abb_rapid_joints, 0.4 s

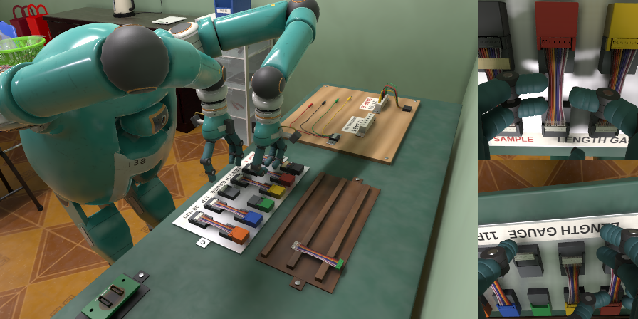R joints 137 24 -94 115 97 -71 27, 318 81 39, 12 -4 -99, -2 100 -4, 76, tips 0 -47 146, 12 46 147, -12 45 147. L joints 120 70 -95 127 -87 72 -6, 403 153 20, 0 0 -100, 3 -100 0, 17, tips 0 18 129, 12 -16 131, -12 -17 131. Torso joints 381. Base. Camera 804 -480 532, -52 67 -54, 81 59 -4
T_ROB_R: MoveAbsJ [137.1,23.5,-93.9,115.3,96.8,-70.8,26.9], vmax, fine, tool0;
T_ROB_R: g_MoveTo 75.6;
T_ROB_R: Set_thumb [0.0,-47.4,145.6];
T_ROB_R: Set_index [11.5,46.0,146.7];
T_ROB_R: Set_middle [-11.5,44.7,147.0];
T_ROB_L: MoveAbsJ [119.7,69.5,-95.0,127.5,-86.8,72.0,-6.0], vmax, fine, tool0;
T_ROB_L: g_MoveTo 17.0;
T_ROB_L: Set_thumb [0.0,17.6,129.4];
T_ROB_L: Set_index [11.5,-16.4,130.6];
T_ROB_L: Set_middle [-11.5,-16.5,130.8];
Set_torso [380.9];
Set_base [0.0,0.0,0.0];

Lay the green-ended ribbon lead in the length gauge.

T_ROB_R: MoveAbsJ [136.4,35.5,-96.8,128.0,93.6,-69.2,27.7], vmax, fine, tool0;
T_ROB_R: g_MoveTo 75.3;
T_ROB_R: Set_thumb [0.0,-47.2,145.6];
T_ROB_R: Set_index [11.5,45.9,146.8];
T_ROB_R: Set_middle [-11.5,45.3,146.8];
T_ROB_L: MoveAbsJ [121.0,57.5,-93.0,109.7,-82.1,74.3,-11.9], vmax, fine, tool0;
T_ROB_L: g_MoveTo 17.6;
T_ROB_L: Set_thumb [0.0,17.6,129.5];
T_ROB_L: Set_index [11.5,-16.5,130.6];
Set_base [-0.1,0.0,0.0];
